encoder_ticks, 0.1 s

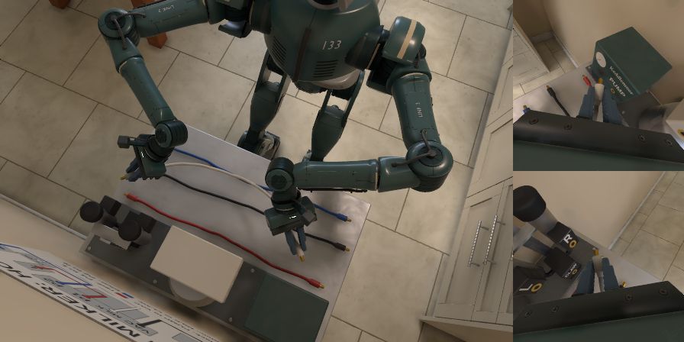R joints 94 46 -102 103 -132 91 -76, 560 -306 142, 49 -49 -72, -70 -71 1, 15. L joints 103 26 -106 98 -121 98 -65, 559 180 179, 51 50 -70, 70 -72 0, 15. Torso joints 350. Base. Camera 706 130 1072, -30 -13 -94, -42 91 0
3122,2576,890,3225,545,3089,1183,15,3216,2339,843,3161,671,3164,1311,15,350,0,0,2048

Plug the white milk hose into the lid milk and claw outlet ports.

3127,2621,884,3270,523,3015,1106,0,3238,2336,858,3191,669,3129,1249,0,350,0,0,2048
